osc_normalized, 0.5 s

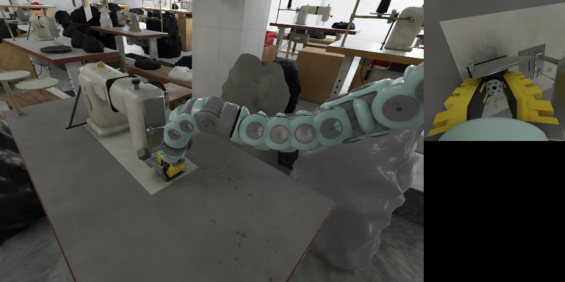R 492 451 39, 30 22 -93, 74 56 37, 20. Camera -12 413 458, 82 -15 -55, -15 -99 5

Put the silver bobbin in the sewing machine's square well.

[0.079, 0.050, -0.159, -0.003, 0.009, -0.003, 0.65]
